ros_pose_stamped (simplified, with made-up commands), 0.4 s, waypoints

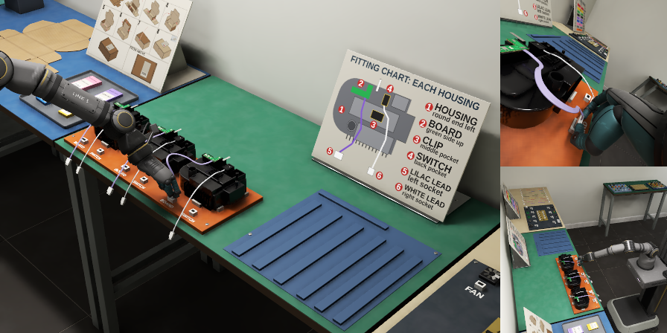R 578 -216 31, 24 -5 -97, -5 -100 4, 5, tips 15 26 91, 15 49 92, 6 38 53. Base. Camera -292 -1432 1079, 57 61 -55, 73 -69 -1
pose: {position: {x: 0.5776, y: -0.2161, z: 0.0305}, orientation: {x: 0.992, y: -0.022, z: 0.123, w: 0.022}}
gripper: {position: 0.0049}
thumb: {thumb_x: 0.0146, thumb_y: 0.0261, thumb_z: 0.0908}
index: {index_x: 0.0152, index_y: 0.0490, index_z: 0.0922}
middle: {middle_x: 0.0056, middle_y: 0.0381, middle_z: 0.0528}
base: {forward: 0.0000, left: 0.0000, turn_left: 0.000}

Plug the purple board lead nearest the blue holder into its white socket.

pose: {position: {x: 0.5770, y: -0.2157, z: 0.0235}, orientation: {x: 0.992, y: -0.026, z: 0.121, w: 0.020}}
gripper: {position: 0.0000}
thumb: {thumb_x: 0.0176, thumb_y: 0.0495, thumb_z: 0.0753}
index: {index_x: 0.0204, index_y: 0.0275, index_z: 0.0758}
middle: {middle_x: 0.0056, middle_y: 0.0377, middle_z: 0.0530}
base: {forward: -0.0001, left: 0.0001, turn_left: 0.000}
